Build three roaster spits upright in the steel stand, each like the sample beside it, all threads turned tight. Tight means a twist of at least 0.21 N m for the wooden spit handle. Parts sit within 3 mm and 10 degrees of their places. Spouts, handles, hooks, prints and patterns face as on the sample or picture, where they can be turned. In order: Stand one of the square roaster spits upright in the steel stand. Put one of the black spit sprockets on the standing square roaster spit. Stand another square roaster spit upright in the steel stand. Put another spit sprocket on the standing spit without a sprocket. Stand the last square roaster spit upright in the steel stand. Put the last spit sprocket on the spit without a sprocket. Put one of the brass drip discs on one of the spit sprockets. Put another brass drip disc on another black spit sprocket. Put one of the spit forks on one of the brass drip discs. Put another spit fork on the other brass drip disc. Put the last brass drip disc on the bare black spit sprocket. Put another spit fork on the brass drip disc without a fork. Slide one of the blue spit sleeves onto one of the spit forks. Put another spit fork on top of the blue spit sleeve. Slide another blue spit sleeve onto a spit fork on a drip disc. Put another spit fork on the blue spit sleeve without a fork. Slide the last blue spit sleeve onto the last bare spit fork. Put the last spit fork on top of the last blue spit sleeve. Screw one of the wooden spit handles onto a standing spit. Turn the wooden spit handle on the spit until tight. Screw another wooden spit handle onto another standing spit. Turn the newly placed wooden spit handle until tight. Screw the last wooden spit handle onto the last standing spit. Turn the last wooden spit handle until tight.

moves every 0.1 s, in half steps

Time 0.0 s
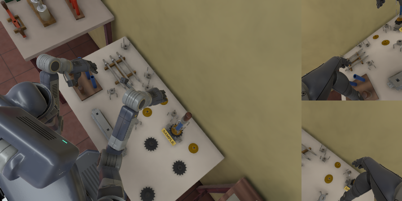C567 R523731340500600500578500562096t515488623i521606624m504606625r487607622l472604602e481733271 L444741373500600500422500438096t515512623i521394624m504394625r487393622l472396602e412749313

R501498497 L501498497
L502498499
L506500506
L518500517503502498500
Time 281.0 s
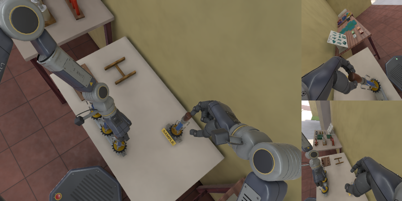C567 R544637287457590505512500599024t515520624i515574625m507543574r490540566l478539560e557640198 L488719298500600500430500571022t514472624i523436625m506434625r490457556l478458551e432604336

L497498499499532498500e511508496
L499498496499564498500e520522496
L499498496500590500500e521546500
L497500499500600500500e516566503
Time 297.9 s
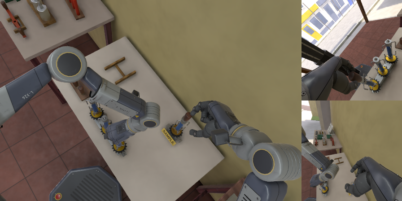C567 R544637287457590505512500599024t515520624i515574625m507543574r490540566l478539560e557640199 L488719298500600500595500531027t515474624i524432626m506431625r490457556l478458551e456626320

L496498499499418498500t501506500i500494500m500494500r500501502l500501501
L496498499500404500500t500505500m500497500r500502503l500501503
L494500502500402500500i500498500r500502507l500501504
L496500499499400498500r500500505l501502506
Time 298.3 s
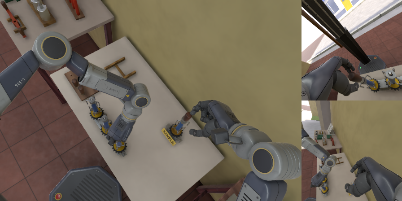C567 R544637288457590505512500599024t515520624i515574625m507543574r490540566l478539560e557640199 L488720298500600500551500586037t516479625i524427626m506427625r490459561l478459554e444628331

L497498499499400498500r500501503e421490548
L497498499500400500500r500500502l500500502
L496500499500400500500r500500502l500500502
L496500499499400498500r500500502
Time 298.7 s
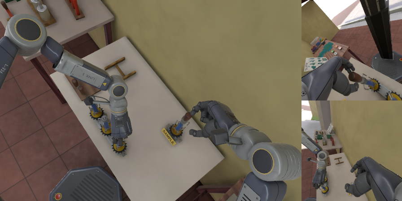C567 R544637287457590505512500599024t515520624i515574625m507543574r490540566l478539560e557640198 L488719298500600501476499597037t516479625i524427626m506427625r490459564l478460558e427625340

L497498499499400498500
L497498499499400498500r500501501
L499498496499400498500r500501501
L499498498499410498500
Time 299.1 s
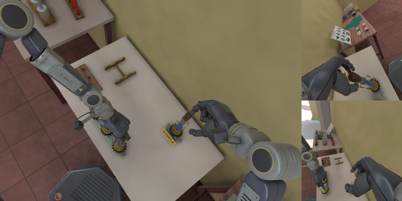C567 R543637288457590505512500599023t515520624i515574625m507543574r490540566l478539560e557640198 L488719298500600500416500554037t516479625i524427626m506428625r490460566l478461559e422612341

L500498500499434498500
L502498499499452498500e535476477
L502498499502458499500e521494485
L497498503503458501500
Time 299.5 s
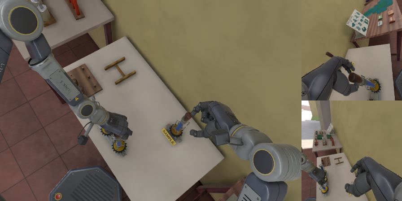C567 R544637287457590505512500599024t515520624i515574625m507543574r490540566l478539560e557640199 L488719298500600500402500518037t516479625i524427626m506428625r490460566l478461559e431605336

L498498501500444500500e509520501
L499500498499420498500e497560516
L496502499500404500500e484604524
L496500501500400500500e488628514
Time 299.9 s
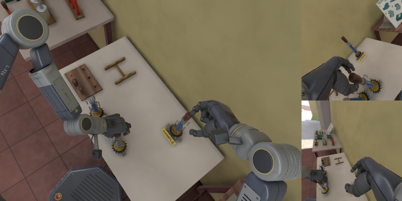C567 R544637287457590505512500599024t515520624i515574625m507543574r490540566l478539560e557640199 L488719298500600500410500457037t516479625i524427626m506428625r490460566l478461559e431616338

L496500499501410502500
L496500499501428502500
L499500498502456499500
L499500498501482497500
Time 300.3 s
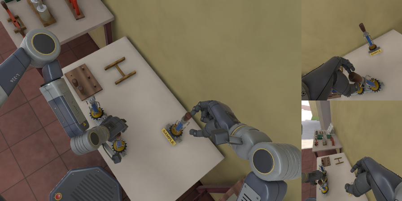C567 R544637287457590505512500599024t515520624i515574625m507543574r490540566l478539560e557640199 L488719298500600500437500422037t516479625i524427626m506428625r490460566l478461559e434633336

hold
L498498501500500500500
hold
Lt499499500i500502500
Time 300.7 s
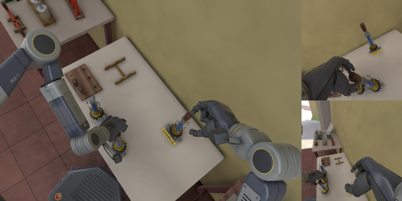C567 R544637287457590505512500599024t515520624i515574625m507543574r490540566l478539560e557640199 L488719298500600500438500422037t515479625i524427626m506428625r490460566l478461559e434634336

Lt499495500i500506500m500504501
Li500506500
Lt500495500i500506500m500505500
Lt500495500i500506500m500506500
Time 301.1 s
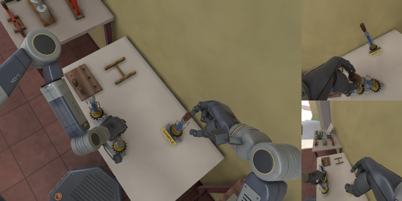C567 R544637287457590505512500599024t515520624i515574625m507543574r490540566l478539560e557640199 L488719298500600500438500422026t515474625i524434626m506432626r490460566l478461559e434634336

Lt500495500i500506500m500506500
Lt500500499i499501500m500503500
Lt501492498i499504498m500502498l501500500
Lt502485496i499507497m500505497r500500497l501500498
Lt502480495i499509497m500507497
Lr500500497l501500497
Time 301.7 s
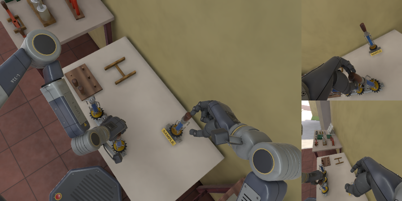C567 R544637287457590505512500599024t515520624i515574625m507543574r490540566l478539560e557640199 L488719298500600500438500422022t515473624i524436625m506435625r490460564l479460558e434634336

L496498499500514500500m500508497r500500497
L496500501500538500500t501483495i498509497r500500497l500500498e478470515
L498500501499564498500r500500497l500500498e467446521
L497500499499586498500
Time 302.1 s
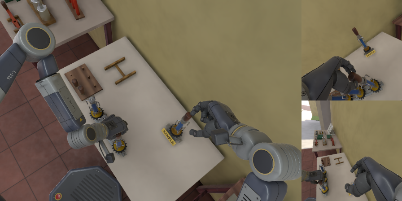C567 R544637287457590505512500599024t515520624i515574625m507543574r490540566l478539560e557640199 L488719298500600500419500442022t515472624i524436625m506435625r490460560l479460555e430627339

L496500499500598500500r500499497l500499498e440446523
L496500499500602500500
L496498501499602498500
L498500501499600498500r500499499l500499498
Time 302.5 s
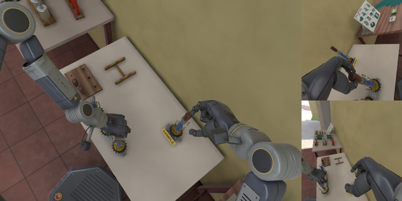C567 R543637287457590505512500599024t515520624i515574625m507543574r490540566l478539560e557640199 L488719298500600500401500514022t515473624i524436625m506435625r490459558l479459553e422614341

L499500498500600500500
L500498500500602500500e545472477
L499498498500602500500r499499499e536504487
L497498499500602500500e526534496
